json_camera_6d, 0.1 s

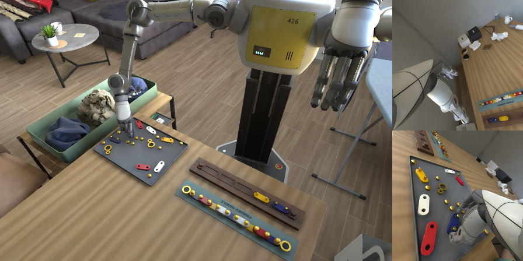R -319 -3 1181, 1 71 71, 19 69 -70, 36, tips 13 15 134, 16 86 135, 7 47 80, -11 43 71. L 254 -94 488, 1 71 71, 37 -66 65, 104, tips 9 10 133, 25 -112 135, 6 -113 135, -11 -113 131. Base. Camera 863, -1 -71 -71
{"right": {"position": [-0.319, -0.003, 1.181], "rotation": [0.981, -0.142, 0.131, 0.193, 0.692, -0.696], "gripper": 0.036, "thumb": [0.013, 0.015, 0.134], "index": [0.016, 0.086, 0.135], "middle": [0.007, 0.047, 0.080], "ring": [-0.011, 0.043, 0.071]}, "left": {"position": [0.254, -0.094, 0.488], "rotation": [-0.930, -0.254, 0.267, 0.368, -0.660, 0.655], "gripper": 0.104, "thumb": [0.009, 0.010, 0.133], "index": [0.025, -0.112, 0.135], "middle": [0.006, -0.113, 0.135], "ring": [-0.011, -0.113, 0.131]}, "base": [0.000, 0.000, 0.000]}

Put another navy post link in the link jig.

{"right": {"position": [-0.319, -0.002, 1.181], "rotation": [0.981, -0.141, 0.131, 0.193, 0.692, -0.696], "gripper": 0.036, "thumb": [0.013, 0.016, 0.134], "index": [0.016, 0.085, 0.135], "middle": [0.007, 0.047, 0.079], "ring": [-0.011, 0.043, 0.071]}, "left": {"position": [0.254, -0.094, 0.488], "rotation": [-0.930, -0.255, 0.266, 0.368, -0.660, 0.655], "gripper": 0.104, "thumb": [0.009, 0.010, 0.133], "index": [0.025, -0.112, 0.135], "middle": [0.006, -0.113, 0.135], "ring": [-0.011, -0.113, 0.131]}, "base": [0.000, 0.000, 0.001]}
